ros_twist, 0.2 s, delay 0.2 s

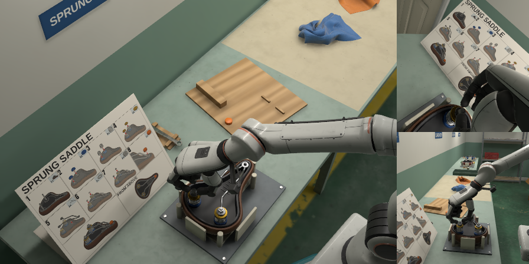R 522 245 118, 3 2 -100, 88 47 3, 7, tips 25 46 154, 27 85 157, 9 63 106, -14 58 94, -30 56 85. Base. Camera 10 748 1256, 44 -45 -77, -72 -70 -1

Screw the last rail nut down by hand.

twist: {linear: {x: 0.000, y: 0.000, z: 0.000}, angular: {x: 0.00, y: 0.00, z: 0.00}}
gripper: {position: 0.000}
thumb: {thumb_x: 0.001, thumb_y: 0.015, thumb_z: 0.000}
index: {index_x: 0.001, index_y: -0.016, index_z: 0.001}
middle: {middle_x: 0.000, middle_y: 0.000, middle_z: 0.000}
ring: {ring_x: 0.000, ring_y: 0.000, ring_z: 0.000}
little: {little_x: 0.000, little_y: 0.000, little_z: 0.000}
cmd_vel: {linear: {x: 0.000, y: 0.000}, angular: {z: 0.00}}
